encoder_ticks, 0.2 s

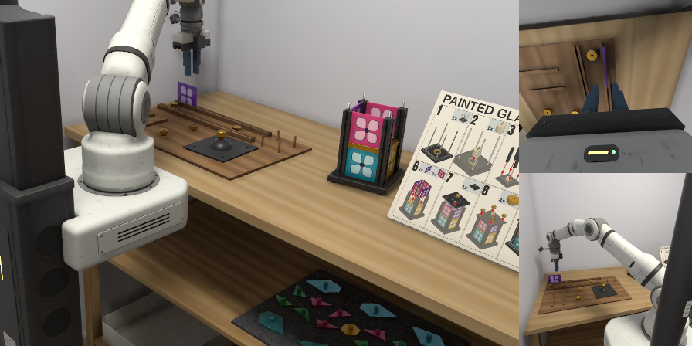R joints -36 55 53 -1 71 -53, 645 418 132, 3 0 -100, 100 -2 3, 23. Torso joints 508. Base. Camera -669 -1005 626, 70 60 -39, 67 -74 6
1640,2676,2651,2036,2851,1447,23,508,0,0,2048

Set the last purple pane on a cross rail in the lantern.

1630,2707,2614,2038,2853,1450,23,508,0,0,2048
